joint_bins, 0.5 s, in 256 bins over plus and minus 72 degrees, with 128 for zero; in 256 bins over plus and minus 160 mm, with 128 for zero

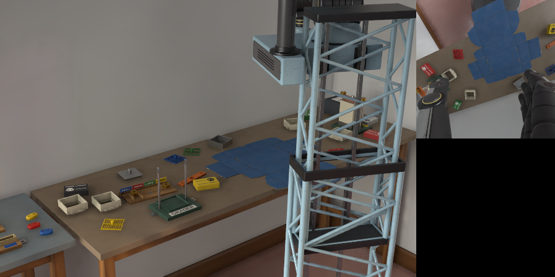R joints 12 41 2 120 -4 19 -96, 605 -96 390, 0 0 -100, 0 100 0, 152, tips 0 -92 176, 30 90 178, 0 90 178, -30 90 178. Torso joints 863. Base. Camera -1707 788 1078, 90 -20 -38, -21 -98 0

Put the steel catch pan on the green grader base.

128 129 128 128 128 127 128 255 128 128 128 128 128 128 128 128 128 128 128 128 91 128 128 128
